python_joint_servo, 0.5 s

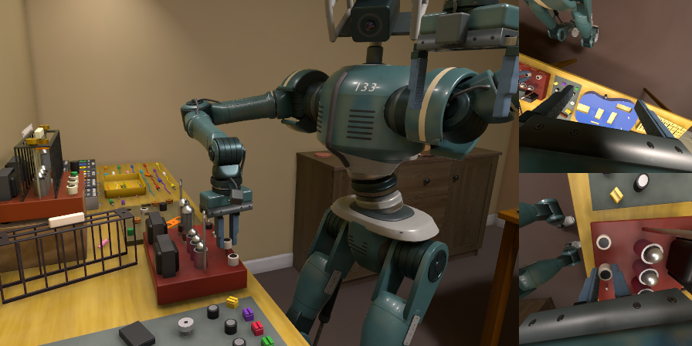R joints 80 29 -96 109 -101 82 -8, 390 -72 74, -1 0 -100, 100 -2 -1, 22. L joints 23 126 11 122 -42 99 -148, 252 332 408, 0 0 -100, 0 100 0, 110. Torso joints 416. Base. Camera 767 612 437, -54 -80 -25, -83 56 2
right.servo_j([1.400, 0.507, -1.682, 1.898, -1.769, 1.439, -0.135])
right.gripper.move(0.022)
left.servo_j([0.399, 2.201, 0.194, 2.131, -0.726, 1.726, -2.579])
left.gripper.move(0.110)
torso.move(0.416)
base.move(0.000, 0.000, 0.000)

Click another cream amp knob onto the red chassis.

right.servo_j([1.355, 0.498, -1.711, 1.866, -1.819, 1.399, -0.145])
right.gripper.move(0.000)
left.servo_j([0.393, 2.202, 0.196, 2.128, -0.727, 1.724, -2.580])
